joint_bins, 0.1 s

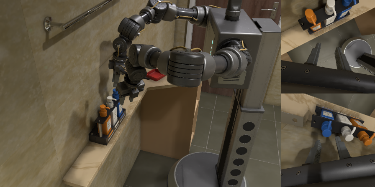R joints 106 -20 -107 55 -73 14 151, 586 117 1040, 21 6 -98, -28 96 0, 37. L joints 121 54 -121 120 -54 7 -77, 505 290 1054, 24 -30 -93, -80 -60 -1, 37. Torso joints 768. Base. Camera 355 1272 1743, 7 -83 -55, -100 -9 0

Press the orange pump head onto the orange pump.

128 128 128 128 128 128 128 86 129 129 127 129 128 128 128 85 128 128 128 128
